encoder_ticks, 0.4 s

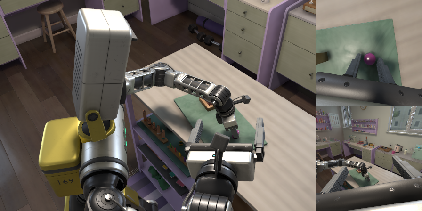R joints 70 47 6 114 -69 83 -8, 342 -201 536, 42 90 -9, 89 -38 25, 110. L joints 60 42 -64 99 -125 84 44, 523 189 48, 34 -4 -94, -12 -99 0, 39. Torso joints 410. Base. Camera 183 -608 1008, 4 72 -69, 99 -13 -8
2839,2587,2118,3346,1267,2995,1952,110,2725,2521,1323,3173,623,2998,2545,39,410,0,0,2048

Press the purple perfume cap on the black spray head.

2839,2586,2118,3346,1267,2995,1951,110,2713,2516,1316,3160,611,2981,2542,36,410,0,0,2048
